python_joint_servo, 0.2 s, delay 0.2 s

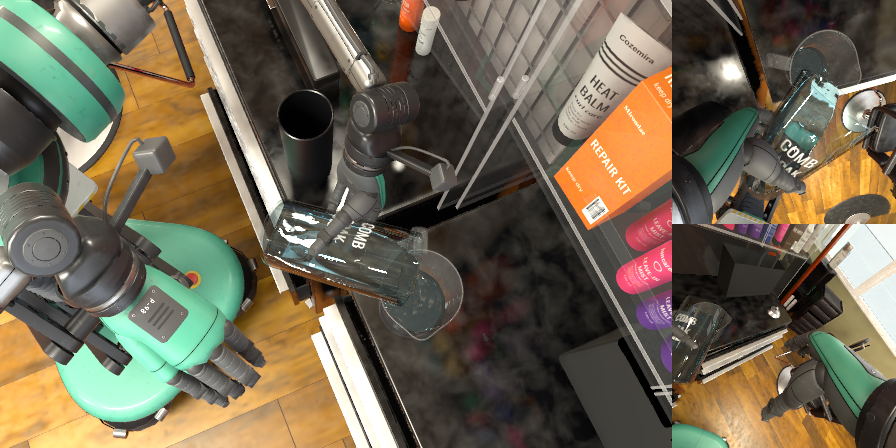R joints 132 13 -83 94 -91 97 -100, 426 72 386, 0 0 -100, 100 0 0, 96, tips 15 -12 123, 21 106 124, 4 106 125, -13 107 122, -28 104 102. L joints -39 102 47 107 122 -75 105, 445 259 191, -4 -90 -44, -14 -43 89, 94, tips 14 9 124, 20 -100 125, 4 -98 125, -13 -98 121, -28 -92 108. Torso joints 258. Camera 577 78 1030, -17 24 -96, 81 59 1
right.servo_j([2.305, 0.233, -1.449, 1.634, -1.584, 1.689, -1.742])
right.gripper.move(0.096)
right.move_thumb(0.015, -0.012, 0.123)
right.move_index(0.021, 0.106, 0.124)
right.move_middle(0.004, 0.106, 0.125)
right.move_ring(-0.013, 0.107, 0.122)
right.move_little(-0.028, 0.104, 0.102)
left.servo_j([-0.673, 1.776, 0.823, 1.863, 2.132, -1.313, 1.833])
left.gripper.move(0.094)
left.move_thumb(0.014, 0.009, 0.124)
left.move_index(0.020, -0.100, 0.125)
left.move_middle(0.004, -0.098, 0.125)
left.move_ring(-0.013, -0.098, 0.121)
left.move_little(-0.028, -0.092, 0.108)
torso.move(0.258)

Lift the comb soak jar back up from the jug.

right.servo_j([2.306, 0.236, -1.448, 1.639, -1.583, 1.689, -1.739])
left.servo_j([-0.671, 1.778, 0.825, 1.857, 2.143, -1.323, 1.833])
left.gripper.move(0.079)
left.move_thumb(0.016, -0.039, 0.124)
left.move_index(0.020, -0.074, 0.128)
left.move_middle(0.004, -0.077, 0.124)
left.move_ring(-0.012, -0.090, 0.122)
left.move_little(-0.027, -0.091, 0.109)
